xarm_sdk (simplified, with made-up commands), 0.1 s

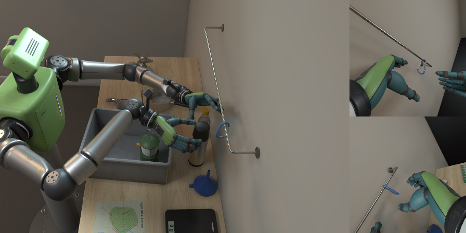R 716 -120 500, 90 38 -22, 37 -93 -5, 71, tips 15 6 125, 21 91 126, 4 92 125, -12 92 122, -28 94 107. L 739 10 453, 32 -95 -8, -76 -21 -61, 96, tips 15 12 123, 21 -103 125, 4 -107 125, -13 -107 122, -28 -105 102. Camera 725 -843 1332, -8 68 -73, 98 18 6
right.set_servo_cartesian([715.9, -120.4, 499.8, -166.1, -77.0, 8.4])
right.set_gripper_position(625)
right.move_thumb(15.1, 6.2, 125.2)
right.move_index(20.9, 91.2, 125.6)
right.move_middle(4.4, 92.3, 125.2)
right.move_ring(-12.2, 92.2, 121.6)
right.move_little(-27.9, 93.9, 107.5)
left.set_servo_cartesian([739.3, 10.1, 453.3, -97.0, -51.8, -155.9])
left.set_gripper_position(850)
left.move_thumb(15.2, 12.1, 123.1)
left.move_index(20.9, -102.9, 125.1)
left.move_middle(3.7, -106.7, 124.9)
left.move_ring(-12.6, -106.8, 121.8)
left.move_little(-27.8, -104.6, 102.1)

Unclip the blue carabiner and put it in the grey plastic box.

right.set_servo_cartesian([740.1, -117.6, 494.1, -178.9, -78.4, 20.4])
right.set_gripper_position(595)
right.move_thumb(15.1, 10.2, 125.2)
right.move_index(20.9, 87.2, 125.6)
right.move_middle(4.4, 89.3, 125.2)
right.move_ring(-12.3, 92.0, 121.6)
right.move_little(-27.8, 93.3, 108.0)
left.set_servo_cartesian([750.9, 4.4, 466.5, -90.5, -49.5, -161.5])
left.move_thumb(15.4, 11.9, 122.8)
left.move_index(21.2, -106.7, 123.6)
left.move_ring(-12.6, -106.9, 121.7)
left.move_little(-27.8, -105.0, 101.7)
